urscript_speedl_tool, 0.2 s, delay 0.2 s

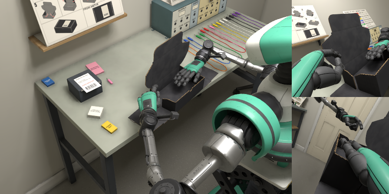R 216 1005 1134, -15 85 -50, -62 -48 -62, 30, tips 56 104 74, 27 143 97, 5 154 102, -17 145 98, -40 123 85. L 44 920 954, 26 71 65, 24 60 -76, 0, tips 33 -78 94, 29 -110 121, 5 -40 64, -10 -37 58, -21 -37 55. Base. Camera 1862, 0 68 73, 100 0 0

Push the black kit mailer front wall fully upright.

speedl(in_tool([0.000, 0.000, 0.000, 0.00, 0.00, 0.00]), a=5) # right
rq_move(176) # right
set_thumb([-0.005, 0.003, 0.004]) # right
set_index([0.000, 0.000, 0.000]) # right
set_middle([0.000, 0.000, 0.000]) # right
set_ring([0.000, 0.000, 0.000]) # right
set_little([0.000, 0.000, 0.000]) # right
speedl(in_tool([-0.060, -0.049, 0.011, 0.00, 0.00, 0.00]), a=5) # left
rq_move(255) # left
set_thumb([0.000, 0.000, 0.000]) # left
set_index([0.000, 0.000, 0.000]) # left
set_middle([0.000, 0.000, 0.000]) # left
set_ring([0.000, 0.000, 0.000]) # left
set_little([0.000, 0.000, 0.000]) # left
set_base([0.000, 0.000, 0.00])
